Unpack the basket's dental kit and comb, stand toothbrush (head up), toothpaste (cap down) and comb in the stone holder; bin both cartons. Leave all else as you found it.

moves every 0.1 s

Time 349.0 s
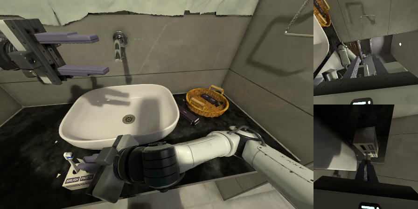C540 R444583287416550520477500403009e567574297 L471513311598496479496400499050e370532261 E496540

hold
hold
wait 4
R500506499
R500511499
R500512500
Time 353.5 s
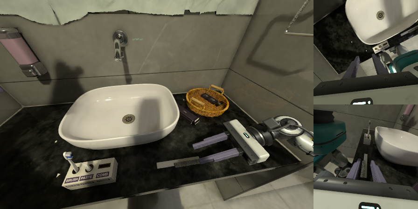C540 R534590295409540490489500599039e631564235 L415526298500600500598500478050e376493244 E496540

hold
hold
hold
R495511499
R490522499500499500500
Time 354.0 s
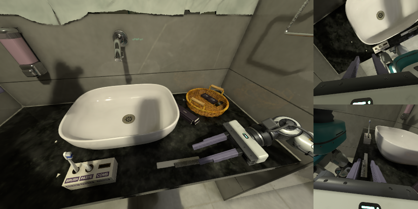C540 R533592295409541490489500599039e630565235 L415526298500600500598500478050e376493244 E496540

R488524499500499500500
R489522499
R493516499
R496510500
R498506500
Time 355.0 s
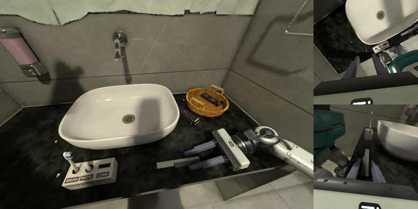C540 R528602294409540488487500599037e627573237 L415526298500600500598500478050e376493244 E496540

hold
R500501500500500499497
hold
R500501500500500500497
hold
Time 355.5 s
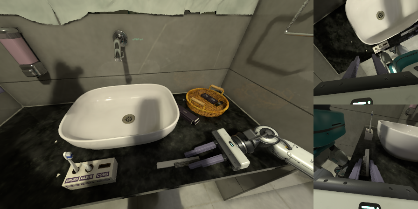C540 R528602294409540488487500599031e627573237 L415526298500600500598500478050e376493244 E496540

R500501500500501499497
hold
R500501500500500500497
hold
R500501500500500500497
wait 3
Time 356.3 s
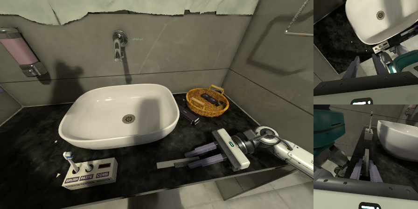C540 R528602294409540489488500599026e627573237 L415526298500600500598500478050e376493244 E496540

R499490500499500499500
R498479500498500498500
R495468499494502495500
R491461499488504491500
R487459499484505487500e498490532
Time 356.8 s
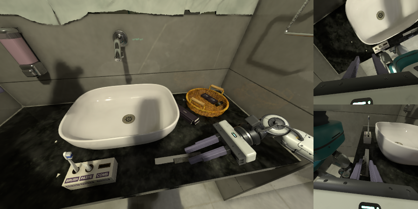C540 R526589294412546487491511599026e629567243 L415526298500600500598500478050e376493244 E496540

R486461498481506486500
R485462498480507485500
R484461498481509484500
R483460499481510483500
R481459499480511482500
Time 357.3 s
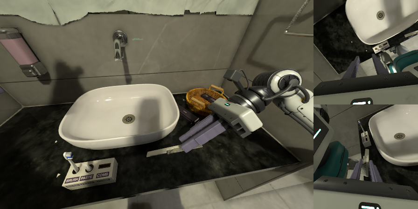C540 R517568293427565478514546588026e620562271 L415526298500600500598500478050e376493244 E496540

R478457498480513480500
R472462497480515477500
R463472497481517475500
R454484497483519475500
R448493497485520475500
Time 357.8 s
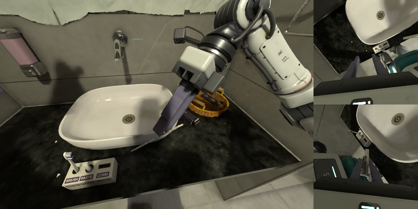C540 R499551292452582468560557556026e591540301 L415526298500600500598500478050e376493244 E496540

R446498497487520474500
R445500497489521474500
R445502497491521474500
R445506497493522474500
R450512497495520476500e430469481
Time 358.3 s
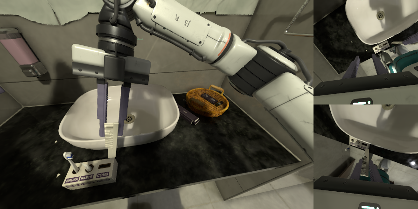C540 R469552291485591462596522515026e548519305 L415526298500600500598500478050e376493244 E496540

R459517498497517481500e441475478
R471518500499512487500e459488481
R484518500499507494500e478498491
R493513500500503499500
R497505500500501501500
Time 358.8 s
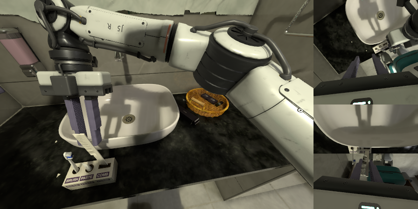C540 R456561290499592460600500496026e528512298 L415526298500600500598500478050e376493244 E496540

R499501500
hold
hold
hold
R499501500
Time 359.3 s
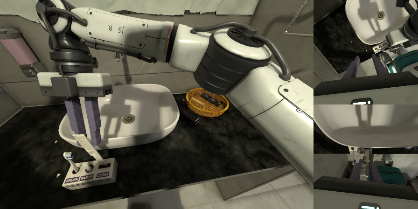C540 R456561290498592460600500496026e528513298 L415526298500600500598500478050e376493244 E496540

R499503500
R500505500
R500506500
R500506500
R500505500
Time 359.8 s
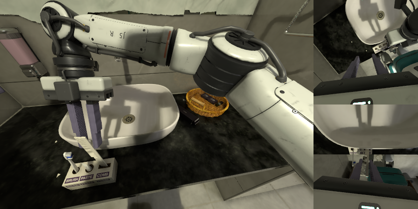C540 R456563290498591460600501496026e529514299 L415526298500600500598500478050e376493244 E496540

R500504500
hold
hold
R500498501
R500493500
R500493499
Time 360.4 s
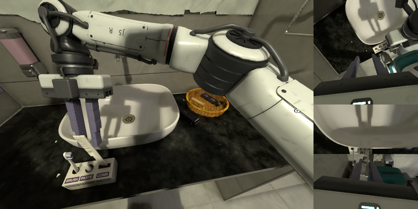C540 R456562290498591460600500496026e529513298 L415526298500600500598500478050e376493244 E496540

R500497500
hold
hold
hold
R500501499
R500503498
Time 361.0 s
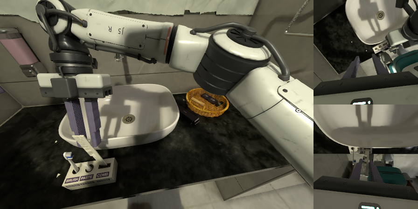C540 R456562290498592460600500496026e528513298 L415526298500600500598500478050e376493244 E496540

R501504499
R501505499
R500506499
R500505500
R500504501
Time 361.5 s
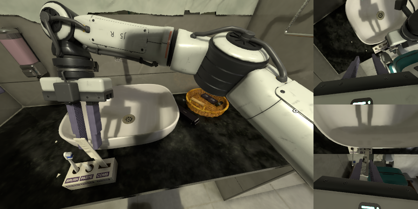C540 R456564290498591459600501496026e529514299 L415526298500600500598500478050e376493244 E496540

hold
hold
hold
R500498500
R500493500
R500493500
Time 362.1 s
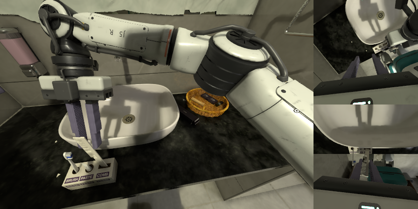C540 R456562290498591460600500496026e529513298 L415526298500600500598500478050e376493244 E496540

hold
hold
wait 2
R500500501
R500501503
R500503503
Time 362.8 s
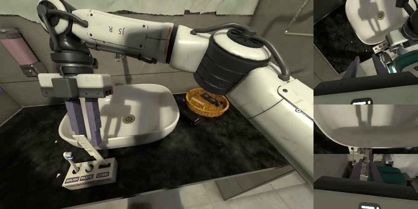C540 R456562290498592460600500496026e529513298 L415526298500600500598500478050e376493244 E496540

R500505502
R500506501
R500506501
R500504500
hold
hold
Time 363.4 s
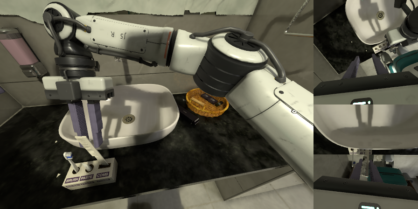C540 R456564291498591459600501496026e529514299 L415526298500600500598500478050e376493244 E496540

R500498501
R500493500
R500493499
R500497500
hold
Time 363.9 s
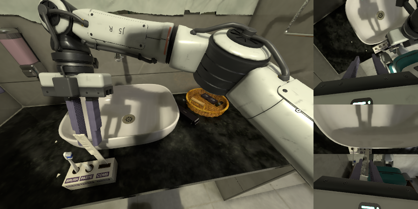C540 R456561291498592460600500496026e528513298 L415526298500600500598500478050e376493244 E496540

hold
hold
R501500499
R502501499
R502503499
R501506499
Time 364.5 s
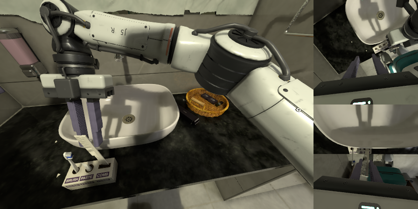C540 R456562290498592460600500496026e529513299 L415526298500600500598500478050e376493244 E496540

R500507500
R500506500
hold
hold
R500504501
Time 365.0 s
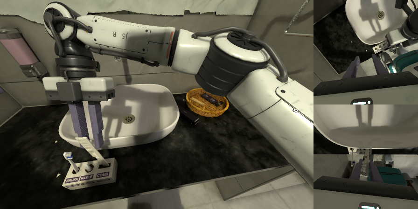C540 R456564290498591459600501496026e530514299 L415526298500600500598500478050e376493244 E496540

hold
R500503501501501499500
R500498500
R500493500
R500493500
R500497500
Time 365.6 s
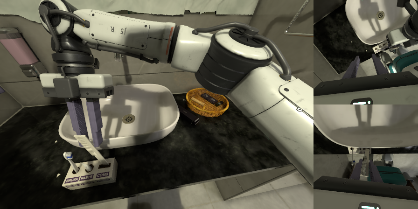C540 R456562290498592460600500495026e529513298 L415526298500600500598500478050e376493244 E496540

hold
hold
hold
R498500500
R496500500
R497501500
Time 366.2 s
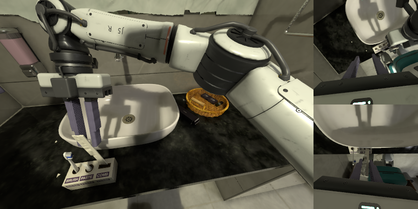C540 R455562290498592460600500495026e528513298 L415526298500600500598500478050e376493244 E496540

R498503500
R499506500
R499508500
hold
R500502501
hold
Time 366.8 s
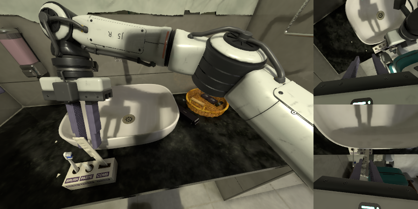C540 R455564290498591460600500495026e528514298 L415526298500600500598500478050e376493244 E496540

hold
R500501500
R500499500
hold
R500499500
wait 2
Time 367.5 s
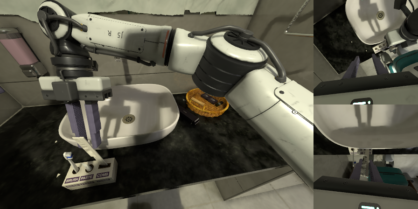C540 R455563290498592460600500495026e528514298 L415526298500600500598500478050e376493244 E496540

R502499500500496502500
R504498500499492504500
R504499500499491504500
R504499499500491504500
R504500499500492504500
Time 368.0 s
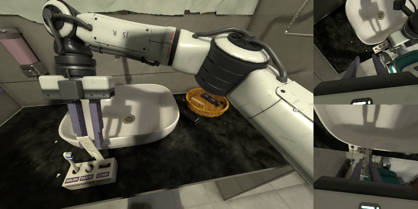C540 R457563290498591459599507509026e530514299 L415526298500600500598500478050e376493244 E496540

R503502499499494503500
R501505500
R500506500500499500500
R500504500
hold
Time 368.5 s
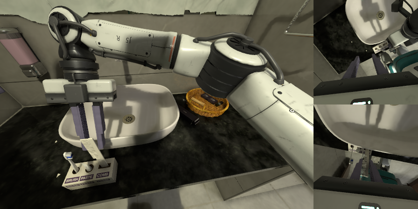C540 R457565290498591459599509513026e531516300 L415526298500600500598500478050e376493244 E496540

hold
R500506500
R500513500
R501517500
R500517500
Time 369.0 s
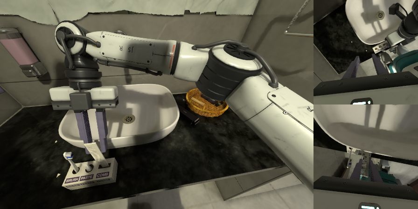C540 R458571290498591459599508513026e532518301 L415526298500600500598500478050e376493244 E496540

R500513500
R500510500500500501510
hold
hold
hold
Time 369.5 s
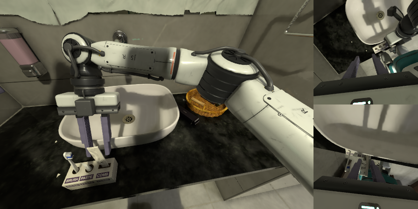C540 R458574290497591459599509513036e533521302 L415526298500600500598500478050e376493244 E496540

hold
hold
R501492506
R502484513
R502477518
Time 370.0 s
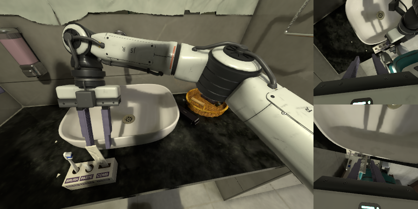C540 R458569294497591459599509513036e532519301 L415526298500600500598500478050e376493244 E496540

R503472521500499500518
R505467522502498502500
R509465521504498504500
R519469522508496507500
R528477523511495510500
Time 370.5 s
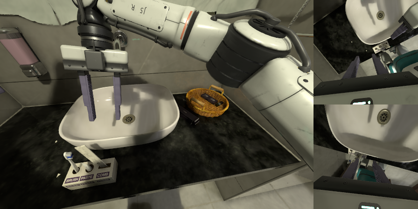C540 R465552306491594467597516520054e535510300 L415526298500600500598500478050e377493244 E496540

R539490525513495512500
R548502525514496513500
R552509525516497513500
R552511526517498513500
R552510528518499512500
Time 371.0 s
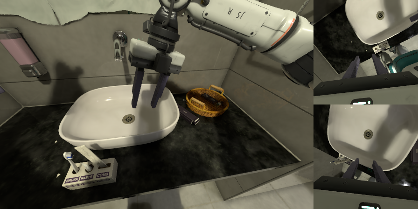C540 R492554320469595496589531533054e577513302 L415526298500600500598500478050e376493244 E496540

R552509530519500511500
R553507530520500510500
R553506529519500508500
R552509527518500506500
R550515525518499504500
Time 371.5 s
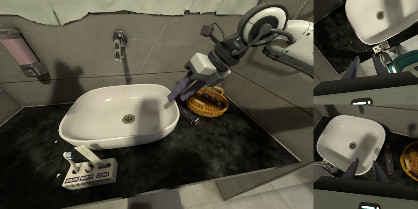C540 R521559335454584530584530545054e613526285 L415526298500600500598500478050e376493244 E496540

R545525522518498501500
R540535520517498498500
R533543520516496496500
R526546521516495494500e515514475
R519542520514495494500
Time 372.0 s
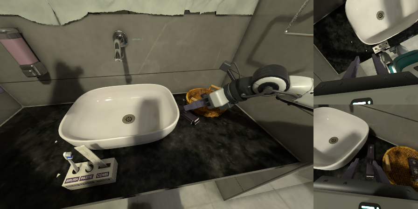C540 R540580346456573552581508558054e628537265 L415526298500600500598500478050e376493244 E496540

R513533517511496495500
R507519510506498497500
hold
R500500500500500499500
hold
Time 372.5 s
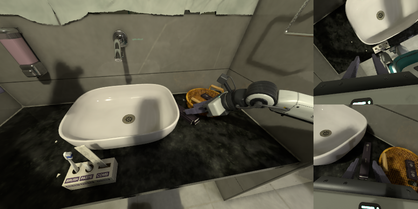C540 R543587350457571556579500561054e629540263 L415526298500600500598500478050e376493244 E496540

hold
hold
R498512503
R496525506
R495530507
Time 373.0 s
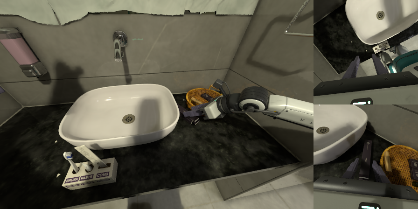C540 R541594352457571556579500561054e628542265 L415526298500600500598500478050e376493244 E496540

R495527506
R497520504
R498513503
R499506502
hold
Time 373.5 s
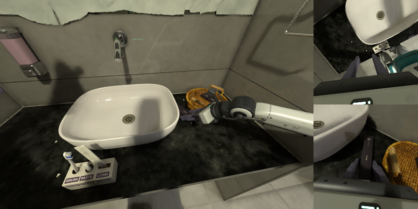C540 R540602354457571556579500561054e626545268 L415526298500600500598500478050e376493244 E496540

hold
R500500500500500500497
hold
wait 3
R500500500500500500497
hold
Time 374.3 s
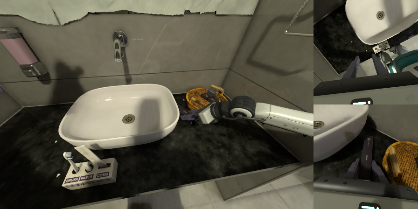C540 R540602354457571556579500561048e626545268 L415526298500600500598500478050e376493244 E496540

R500500500500500500497
hold
R500500500500500500497
hold
R500500500500500500497
